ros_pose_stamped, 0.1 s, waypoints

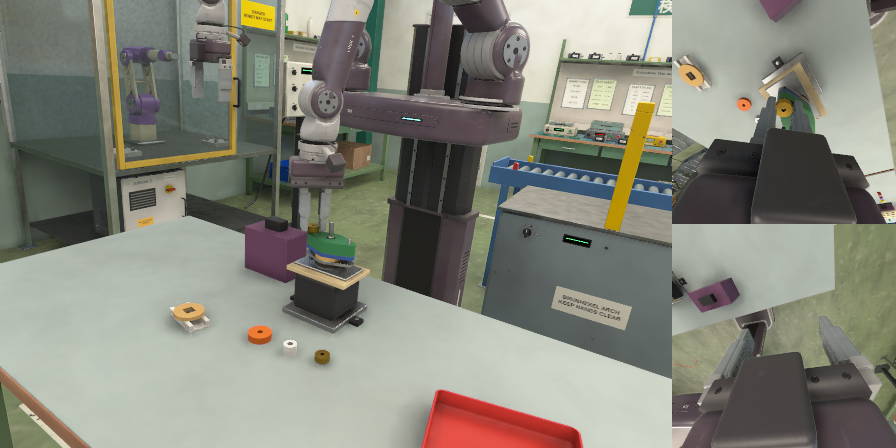R 325 -384 369, 0 -1 -100, 0 -100 1, 94. L 397 28 170, 0 1 -100, -78 63 0, 23. Base. Camera 1004 556 438, -75 -59 -31, -63 77 7
right_pose: {position: {x: 0.3247, y: -0.3839, z: 0.3692}, orientation: {x: 1.000, y: 0.000, z: -0.001, w: 0.004}}
right_gripper: {position: 0.0940}
left_pose: {position: {x: 0.3973, y: 0.0279, z: 0.1698}, orientation: {x: -0.432, y: 0.902, z: 0.001, w: 0.003}}
left_gripper: {position: 0.0235}
base: {forward: 0.0000, left: 0.0000, turn_left: 0.000}

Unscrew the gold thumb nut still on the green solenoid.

right_pose: {position: {x: 0.3244, y: -0.3836, z: 0.3693}, orientation: {x: 1.000, y: 0.000, z: -0.001, w: 0.000}}
left_pose: {position: {x: 0.3974, y: 0.0276, z: 0.1698}, orientation: {x: -0.712, y: 0.702, z: -0.003, w: 0.003}}
left_gripper: {position: 0.0124}
base: {forward: -0.0005, left: -0.0003, turn_left: 0.000}
